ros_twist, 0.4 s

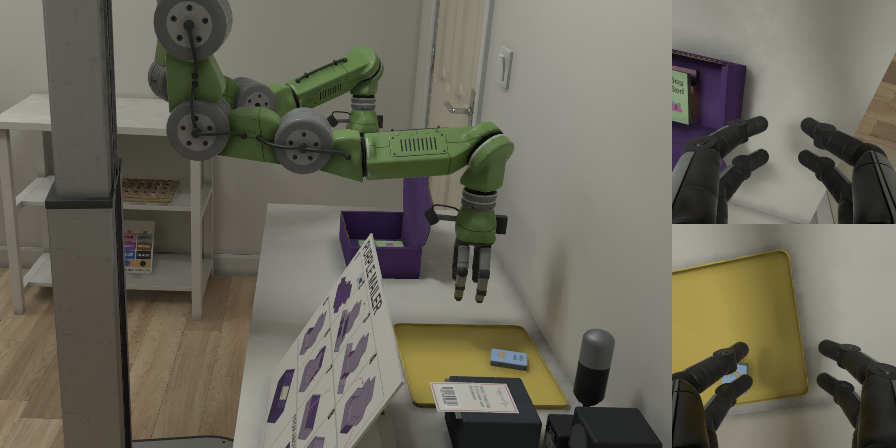R 562 -274 105, -1 1 -100, 27 96 1, 66, tips 18 -41 146, 18 41 147, -18 41 147, -18 -41 147. L 493 319 142, 1 -10 -99, -8 99 -10, 31, tips 18 23 147, 18 -23 147, -18 -23 147, -18 23 147. Base. Camera 56 -1511 689, 19 92 -34, 98 -18 5

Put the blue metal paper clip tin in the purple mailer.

right_twist: {linear: {x: 0.097, y: -0.202, z: -0.042}, angular: {x: 0.00, y: 0.01, z: -0.17}}
right_gripper: {position: 0.066}
right_thumb: {thumb_x: 0.000, thumb_y: 0.000, thumb_z: 0.000}
right_index: {index_x: 0.000, index_y: 0.000, index_z: 0.000}
right_middle: {middle_x: 0.000, middle_y: 0.000, middle_z: 0.000}
right_ring: {ring_x: 0.000, ring_y: 0.000, ring_z: 0.000}
left_twist: {linear: {x: 0.000, y: 0.000, z: 0.000}, angular: {x: 0.00, y: 0.00, z: 0.00}}
left_gripper: {position: 0.030}
left_thumb: {thumb_x: 0.000, thumb_y: 0.000, thumb_z: 0.000}
left_index: {index_x: 0.000, index_y: 0.000, index_z: 0.000}
left_middle: {middle_x: 0.000, middle_y: 0.000, middle_z: 0.000}
left_ring: {ring_x: 0.000, ring_y: 0.000, ring_z: 0.000}
cmd_vel: {linear: {x: 0.000, y: 0.000}, angular: {z: 0.000}}
